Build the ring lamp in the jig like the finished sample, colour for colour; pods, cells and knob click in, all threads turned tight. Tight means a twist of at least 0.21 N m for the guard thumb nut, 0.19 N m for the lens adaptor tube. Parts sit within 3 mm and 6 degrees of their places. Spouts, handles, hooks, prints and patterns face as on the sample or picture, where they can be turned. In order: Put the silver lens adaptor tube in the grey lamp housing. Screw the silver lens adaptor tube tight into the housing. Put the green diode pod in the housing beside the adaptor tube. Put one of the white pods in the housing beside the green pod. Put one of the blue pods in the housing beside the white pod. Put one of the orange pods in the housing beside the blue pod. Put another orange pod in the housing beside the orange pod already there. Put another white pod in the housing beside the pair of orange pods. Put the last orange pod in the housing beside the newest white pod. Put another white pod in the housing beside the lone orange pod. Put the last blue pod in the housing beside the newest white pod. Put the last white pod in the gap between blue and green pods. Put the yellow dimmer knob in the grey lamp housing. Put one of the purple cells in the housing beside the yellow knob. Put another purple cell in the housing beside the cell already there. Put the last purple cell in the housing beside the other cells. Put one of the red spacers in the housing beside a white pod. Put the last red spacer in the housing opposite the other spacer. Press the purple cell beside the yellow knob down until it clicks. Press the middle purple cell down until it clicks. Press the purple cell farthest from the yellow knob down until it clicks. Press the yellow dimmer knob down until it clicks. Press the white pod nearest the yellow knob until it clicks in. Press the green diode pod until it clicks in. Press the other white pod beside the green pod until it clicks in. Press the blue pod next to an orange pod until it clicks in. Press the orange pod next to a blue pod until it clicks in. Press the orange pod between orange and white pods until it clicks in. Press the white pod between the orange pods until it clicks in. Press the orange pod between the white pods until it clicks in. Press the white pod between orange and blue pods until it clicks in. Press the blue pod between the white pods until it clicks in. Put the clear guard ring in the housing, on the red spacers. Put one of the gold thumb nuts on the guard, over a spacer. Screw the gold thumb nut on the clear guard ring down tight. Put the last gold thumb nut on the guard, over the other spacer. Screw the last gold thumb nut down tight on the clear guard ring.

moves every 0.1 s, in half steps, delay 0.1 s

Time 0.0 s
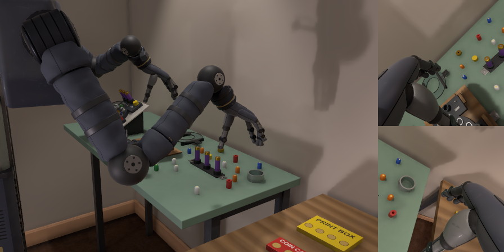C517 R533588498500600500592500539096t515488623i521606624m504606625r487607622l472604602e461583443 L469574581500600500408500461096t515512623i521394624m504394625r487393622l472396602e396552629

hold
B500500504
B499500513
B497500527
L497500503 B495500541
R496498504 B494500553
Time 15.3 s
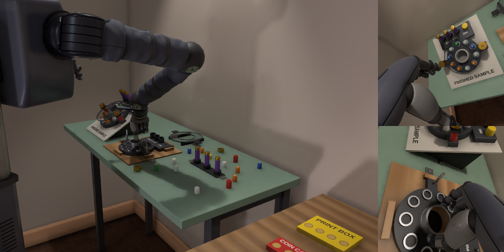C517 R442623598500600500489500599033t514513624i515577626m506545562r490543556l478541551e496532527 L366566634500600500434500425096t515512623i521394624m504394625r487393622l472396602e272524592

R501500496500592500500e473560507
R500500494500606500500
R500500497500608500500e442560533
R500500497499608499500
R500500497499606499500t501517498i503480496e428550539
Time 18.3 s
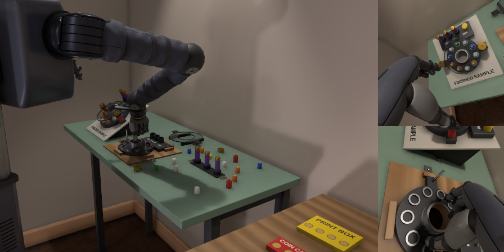C517 R442623597501600500470501595043t515507625i515586626m506543574r490540566l479539559e495526530 L366565634500600500434501425096t515512623i521394624m504394625r487393622l472396602e272524592

R501496504501436501500
R503496506501462501500t500501500
R503500503500476500500
R503498503500480500500
R500498503500480500500
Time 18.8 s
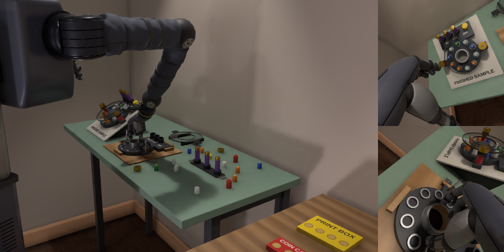C517 R442623597500600500435500576042t515508625i515586626m506543574r490540566l479539559e487512540 L366565634500600500434501425096t515512623i521394624m504394625r487393622l472396602e272524592

R497498503500480500500e489496511
R500500500500480500500
R503502497500478500500
R503504497500478500500e494506506
R499500501500468500500e492508509
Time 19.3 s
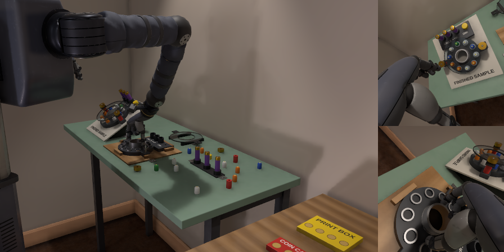C517 R443623597500600501422500562042t515508625i515586626m506543574r490540566l479539559e485511542 L366565634500600500434500425096t515512623i521394624m504394625r487393622l472396602e272523592

R496498501500438500500e487522510 Le501500501
R497498503500412500500e485546510
R500500500499400499500e483566509
R503502497499396499500e470578513
R503502497499396499500e453580519
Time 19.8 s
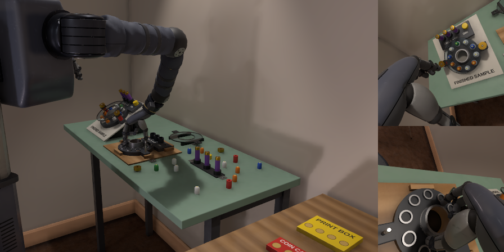C517 R442623598500600501401500490042t515508625i515586626m506543574r490540566l479539559e481525545 L366565634500600500434500425096t515512623i521394624m504394625r487393622l472396602e272524592

R501500499499398499500e435572526
R501500499499398499500
R499500499500396500500e411542536
R497498500500396500500e415540529
R497500497499408499500e434534516
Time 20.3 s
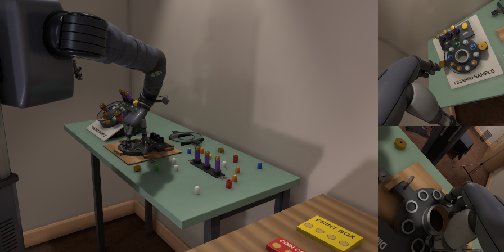C517 R442623598500600501450500413042t515508625i515586626m506543574r490540566l479539559e461539553 L366565634500600500434500425096t515512623i521394624m504394625r487393622l472396602e272524593

R499498499499446499500
hold
hold
hold
hold
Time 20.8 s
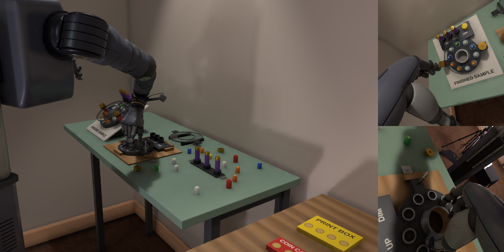C517 R442622597500600500472500404042t515508625i515586626m506543574r490540566l479539559e456541554 L366565634500600500434500425096t515512623i521394624m504394625r487393622l472396602e272524593

hold
Re496486507
hold
R500500500e492480509
Rt500503500i500497500
R500498503500502500500
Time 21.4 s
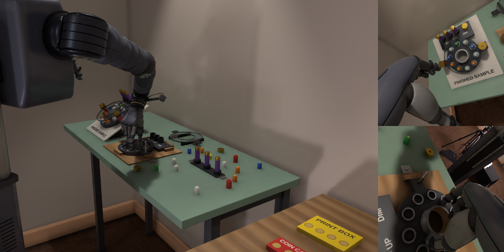C517 R442623597500600500472500404042t515508625i515586626m506543574r490540566l479539559e455537556 L366565634500600500434500425096t515512623i521394624m504394625r487393622l472396602e272524593

R499500501500506500500i500497500
R500500500500506500500t500503500i500496500
R501502499500506500500
R500500500500506500500t500503500i500496500
R500500500500510500500t500503500i500495500
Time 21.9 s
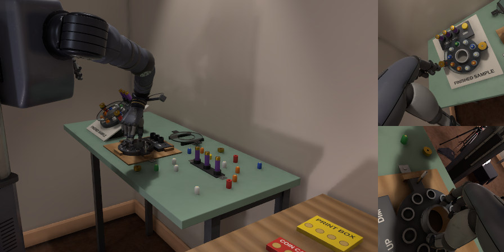C517 R442623598500600500467500406035t515512625i515581626m506543574r490540566l479539559e455538555 L366565634500600500434500425096t515512623i521394624m504394625r487393622l472396602e272524593

R500500500500516500500i501500500
R500500500500528500500t501501500i501497500
R500500500501542501500t502508499i501490499m500500498r500500498l500500499
R503500500501562501500t502515498i501483497m500500497r500500497l500500497
R503500500500586500500t502516498i501482497m500500497
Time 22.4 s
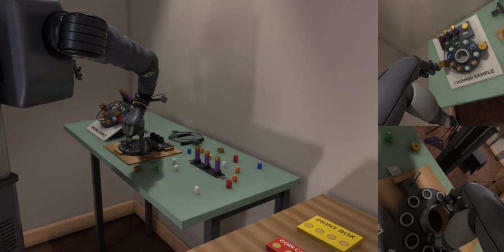C517 R442623598500600500443500418033t515514625i516580626m506543573r490540565l479539559e463537552 L366565634500600500434501425096t515512623i521394624m504394625r487393622l472396602e272524592

R503500500500602500500t502518497i501481497m500500497r500500497l501501497e597478453
R503498500501608501500m500500497r500500497
R501500499501608501500m500500497l501501498
R500500500501608501500m500500497r500500497l500500498
R500498500501608501500
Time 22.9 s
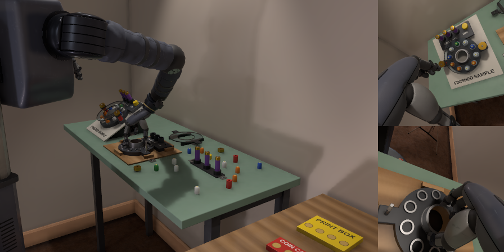C517 R442623598501600500400501497032t515514624i515579625m506543568r490540561l479540555e487531538 L366565634500600500434500425096t515512623i521394624m504394625r487393622l472396602e272524592

R500498500500608500500m500500497r500501497l500500498
R500498500500588500500
R500498500503552500500
R500498500503528500500m500501498r500501498l500501498
R500498500500520500500
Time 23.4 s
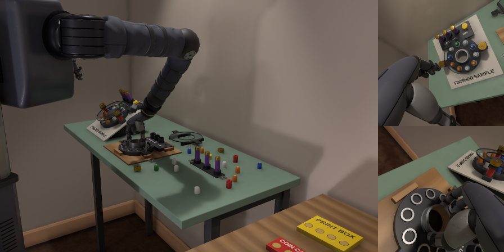C517 R442623598500600500424500565032t515514624i515579625m506543565r490541558l479540552e491519536 L366565634500600500434500425096t515512623i521394624m504394625r487393622l472396602e272524593

R500500500500518500500
R500500500500516500500m500501499r499502499
R500498500500518500500
R500498500500518500500
R500498500500518500500
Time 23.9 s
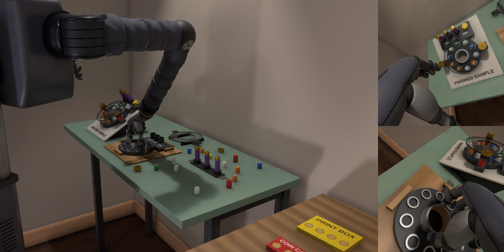C517 R442623598500600500436500577033t515514624i515579625m506545563r490543556l478541551e487513540 L366565634500600500434500425096t515512623i521394624m504394625r487393622l472396602e272524593

R500498500500518500500e493490507
R501498499500518500500
R501500499500520500500
R500500500500546500500e489494509
R499498501500580500500e497510503 Le500508500
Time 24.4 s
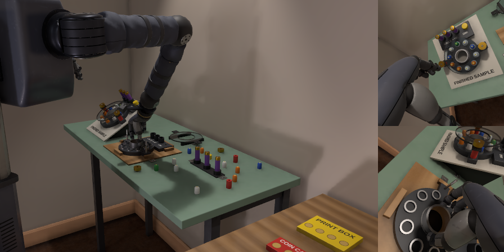C517 R442623598499600500451499587033t515514624i515579625m506545562r489543556l478541551e485511542 L366565634500600500434500425096t515512623i521394624m504394625r487393622l472396602e272524593

R500498500500600500500e515544487
R500500500500606500500e522588474 Le500492500
R501500499500608500500e511612474
R503500497499610499500
R501502499500610500500
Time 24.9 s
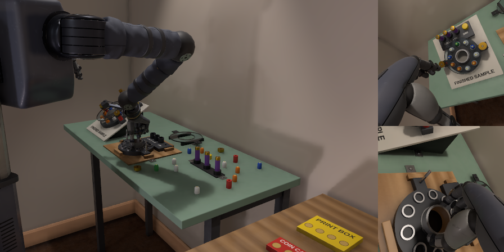C517 R442623598500600500541500591033t515513624i515578626m506545562r489543556l478541551e487531539 L366565634500600500434500425096t515512623i521394624m504394625r487393622l472396602e272524593

R500500500501608499500e444558529
R500498500500606500500
R500498500500608500500e434548527
R500500500500608500500
R500500500500606497500e434530525
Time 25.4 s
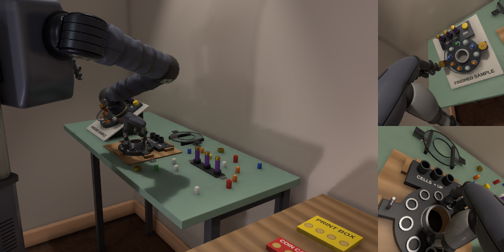C517 R442623598499600500599500515033t515513624i515578625m506545562r489543556l478541551e471545545 L366565634500600500434501425096t515512623i521394624m504394625r487393622l472396602e272524593

R499500499499574499500
R500498500500532500500
hold
hold
hold
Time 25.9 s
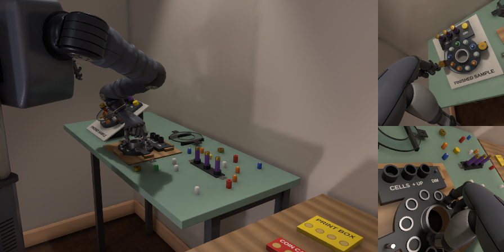C517 R442623598500600500596500472033t515513624i515578626m506545562r489543556l478541551e465547548 L366565634500600500434500425096t515512623i521394624m504394625r487393622l472396602e272524593

hold
hold
hold
hold
R500498500500498500500t500512499i501488499
R500498500500492500500t500503500i500497500
